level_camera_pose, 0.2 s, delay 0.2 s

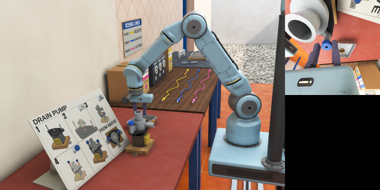R -51 490 1281, 0 100 0, -96 -1 28, 33. Base. Camera 643, -2 30 95, 100 5 0
R487622570500600500404499528033 B500500500

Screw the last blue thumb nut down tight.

R488623567499600500421499439033
